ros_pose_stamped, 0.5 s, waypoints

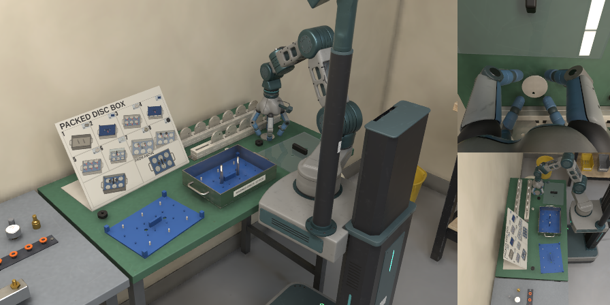R 458 -260 28, 0 0 -100, 77 64 0, 63, tips 0 -41 157, 41 0 158, 0 41 157, -41 0 158. Base. Camera -650 1221 1022, 57 -64 -51, -74 -67 0
pose: {position: {x: 0.4578, y: -0.2603, z: 0.0277}, orientation: {x: 0.425, y: 0.905, z: 0.000, w: 0.001}}
gripper: {position: 0.0625}
thumb: {thumb_x: 0.0000, thumb_y: -0.0406, thumb_z: 0.1575}
index: {index_x: 0.0408, index_y: 0.0000, index_z: 0.1576}
middle: {middle_x: 0.0000, middle_y: 0.0409, middle_z: 0.1575}
ring: {ring_x: -0.0411, ring_y: 0.0000, ring_z: 0.1577}
base: {forward: 0.0000, left: 0.0000, turn_left: 0.000}

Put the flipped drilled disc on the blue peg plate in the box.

pose: {position: {x: 0.4621, y: -0.2591, z: 0.0217}, orientation: {x: 0.393, y: 0.919, z: 0.002, w: -0.003}}
gripper: {position: 0.0558}
thumb: {thumb_x: 0.0000, thumb_y: -0.0384, thumb_z: 0.1575}
index: {index_x: 0.0389, index_y: 0.0000, index_z: 0.1576}
middle: {middle_x: 0.0000, middle_y: 0.0380, middle_z: 0.1575}
ring: {ring_x: -0.0380, ring_y: 0.0000, ring_z: 0.1577}
